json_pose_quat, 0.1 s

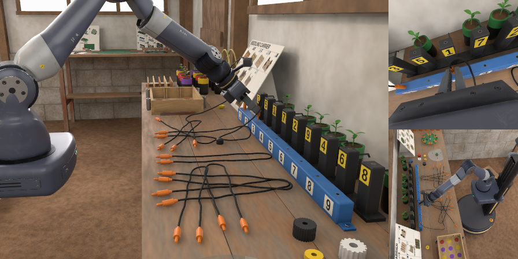R 725 176 88, 70 0 -71, 1 -100 0, 11. Base. Camera 391 -924 373, 12 95 -30, 99 -12 0
{"arm": {"position": [0.725, 0.176, 0.088], "rotation": [0.000, 0.925, 0.005, 0.380], "gripper": 0.011}, "base": [0.000, 0.000, 0.000]}

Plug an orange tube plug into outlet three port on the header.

{"arm": {"gripper": 0.000}}
